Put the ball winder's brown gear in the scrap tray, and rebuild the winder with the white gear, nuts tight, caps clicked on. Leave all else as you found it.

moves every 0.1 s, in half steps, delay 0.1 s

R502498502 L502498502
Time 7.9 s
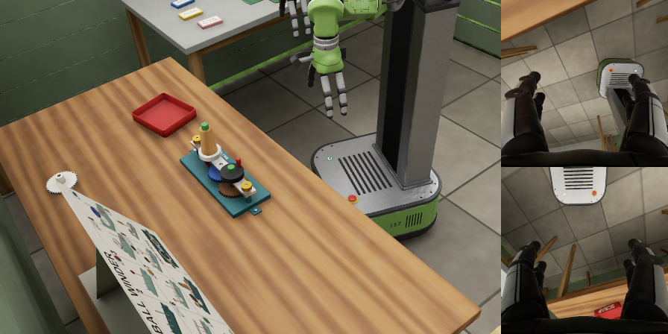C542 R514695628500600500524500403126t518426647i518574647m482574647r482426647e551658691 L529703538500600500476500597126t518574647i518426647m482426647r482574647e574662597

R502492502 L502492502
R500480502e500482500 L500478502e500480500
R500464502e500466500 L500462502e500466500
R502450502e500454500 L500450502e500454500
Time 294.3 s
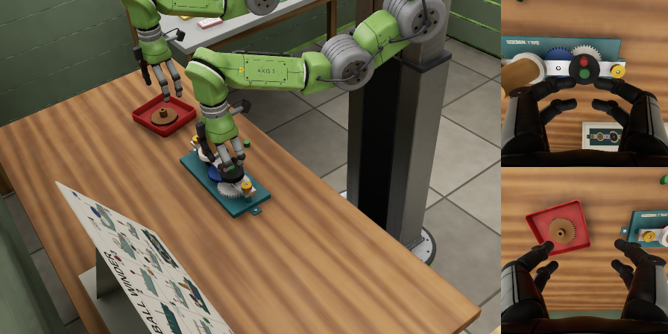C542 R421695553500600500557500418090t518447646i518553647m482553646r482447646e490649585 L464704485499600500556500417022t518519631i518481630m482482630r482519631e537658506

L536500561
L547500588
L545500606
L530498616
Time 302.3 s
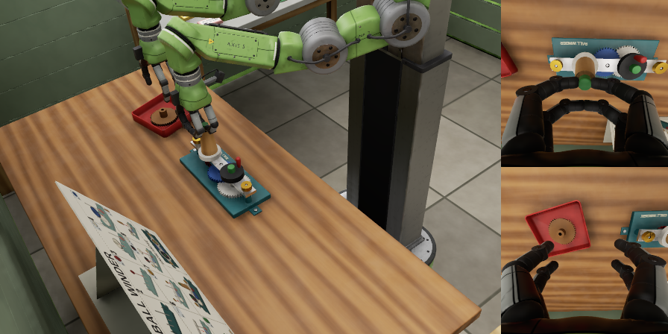C542 R422695553500600500557500418090t518447646i518553647m482553646r482447646e490650585 L449699506500600500556500417012t518514631i518486630m482495627r482505628e524650511

Lt500480486i502530478m500521484r500479483
L502506500t500482488i502527482m500518487r500482487
L502502500t501484490i502525485m500516490r500484489
L502498500t501485491i502523486m500514491r500486490
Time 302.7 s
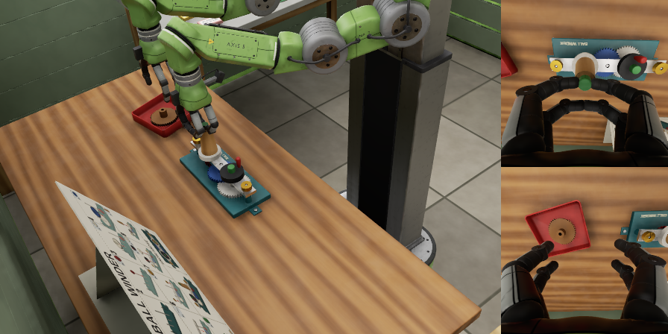C542 R421695553500600500557500418090t518447646i518553647m482553646r482447646e490650585 L449699506500600500556500417012t517514631i518486630m482495627r482505628e524650511

L502494500t501486491i502521487m500513491r500487491
Lt500486492i502521488m500512493r500488492
Lt501487492i502520488m500511493r500489493
Li502520488
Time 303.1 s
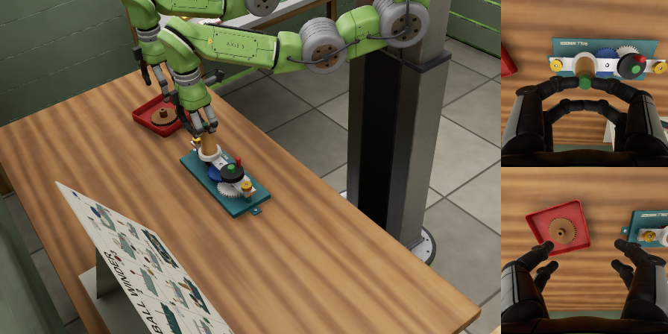C542 R421695553500600500557500418090t518447646i518553647m482553646r482447646e490650585 L449698506500600500556500417012t518514631i518486631m482495628r482505628e525650511

Lt500488492i502519488
Li502519489m500510494r500490494
L504494500i502519489
Lt500488493i502519489
Li502519488
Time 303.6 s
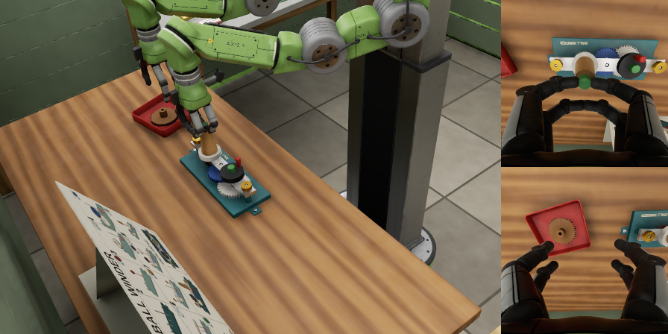C542 R421695553500600500557500418090t518447646i518553647m482553646r482447646e490650585 L449698506500600500556500417012t518514631i518486632m482495628r482505628e525650511

Li502519488
Li502519488
Li502519488
Lt501491495i502515492m500507496r500493496
Lt500497499i501505498m500503499r500497499
L504498502t500501500i500499500m500499500r500501500
hold
Lt500502499i500499499m500498499r500501499
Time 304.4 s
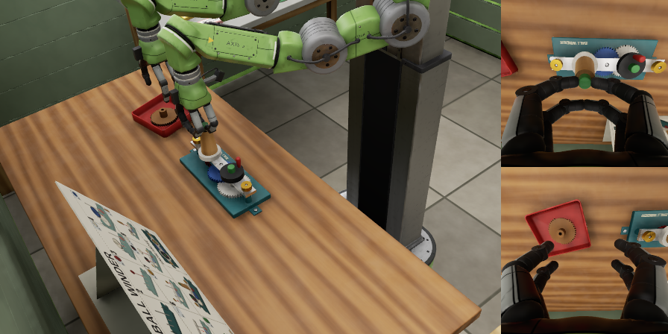C542 R421695553500600500557500418090t518447646i518553647m482553646r482447646e490650585 L449698506500600500556500417015t518516632i518485632m482493629r482507629e525650511

L502500500t500502499i500498499m500498499r500502499
Lt500505499i500495499m500493500r500507500
Li500494499m500491502r500510502
Lt501502499i500498499m500491502r500509502
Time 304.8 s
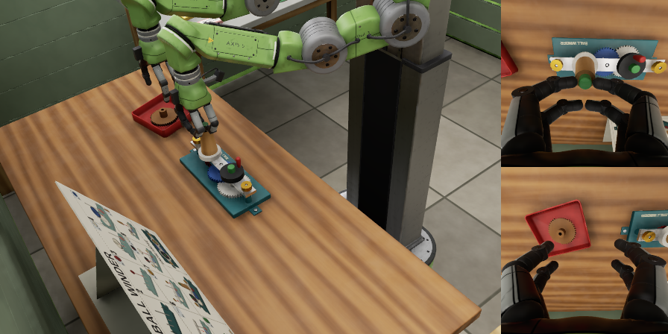C542 R421695553500600500557500418090t518447646i518553647m482553646r482447646e490650585 L449698506500600500556500417024t518520631i518480631m482487628r482512629e525650511

Lt501499500m500494502r500506502
L504494500
L504470500t500499500r500502501e496490498
L506446497t500501499i500499500m500497500r500503500e492480497
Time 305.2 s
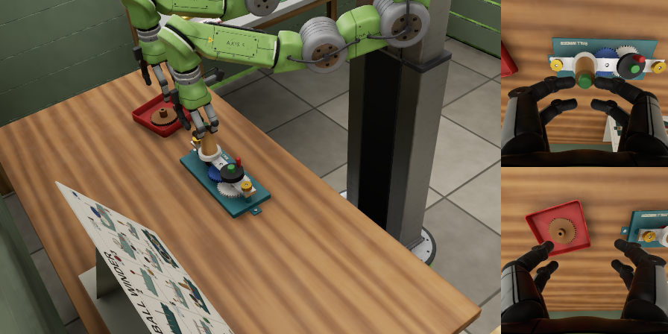C542 R421695553500600500557500418090t518447646i518553647m482553646r482447646e490650585 L449696506500600500556500417023t519519631i518480631m482482630r482518631e525649511

L513448489t500507499i500493500m500492500r500508500
L527468473t500512500i500488500m500487500r500513500
L553488448t500514506i500484508m500483508r500517508
L573494426t500514512i500482515m500482515r500519515
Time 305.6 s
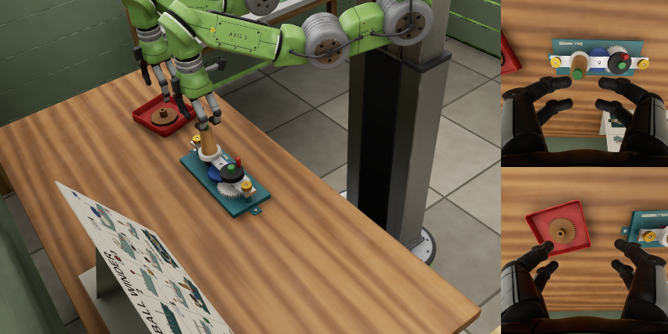C542 R421695553500600500557500418090t518447646i518553647m482553646r482447646e490650585 L454689501499600500556500417044t519530632i518470632m482470632r482530632e528647510

L586500415t500518515i500482514m500482515r500518514
L589500410t500519510i500482508m500482509r500518508
L588500413t500517504i500485503m500485503r500515503
L578500422
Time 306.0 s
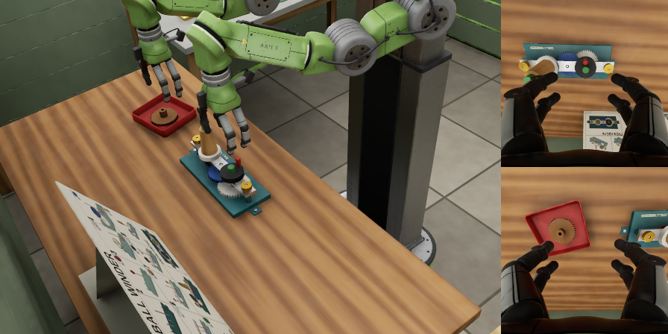C542 R422695553500600500557500418090t518447646i518553647m482553646r482447646e490650585 L471688483499600500556501417089t519553647i518447647m482447647r482553647e542650505

L557500444t500505500
L535500466t500502500
L516500484
hold
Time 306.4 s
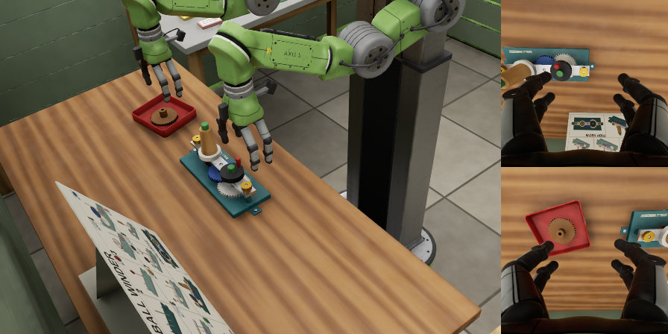C542 R421695553500600500557500418090t518447646i518553647m482553646r482447646e490650585 L479688475499600500556501417099t519558647i518443647m482443647r482558647e546651504

hold
hold
hold
hold
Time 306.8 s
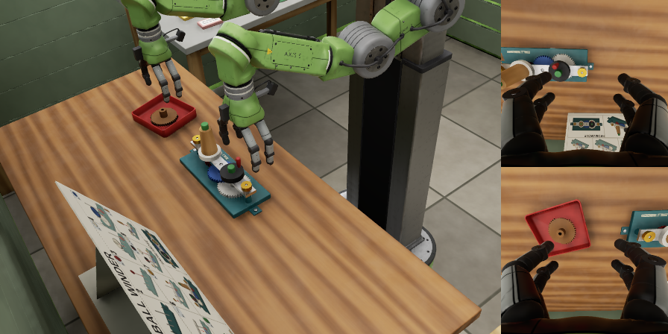C542 R421695553500600500557500418090t518447646i518553647m482553646r482447646e490650585 L479689475500600500556500417099t519558647i518442647m482443647r482558647e546651504

hold
hold
hold
hold
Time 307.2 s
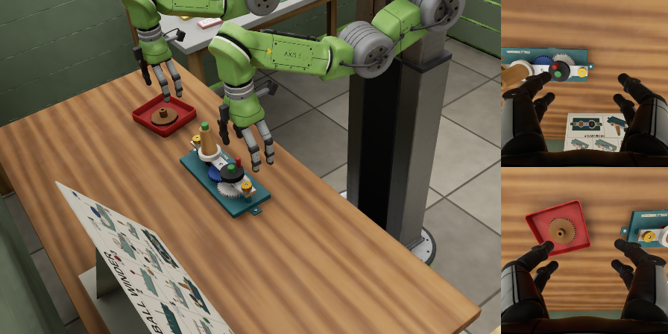C542 R421695553500600500557500418090t518447646i518553647m482553646r482447646e490650585 L479689475500600500556500417099t519558647i518442647m482443647r482558647e546651504

hold
hold
hold
hold
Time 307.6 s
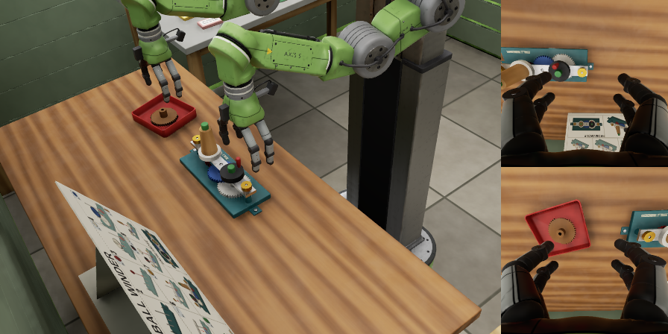C542 R421695553500600500557500418090t518447646i518553647m482553646r482447646e490650585 L479689475500600500556500417099t519558647i518442647m482443647r482558647e546651504

done
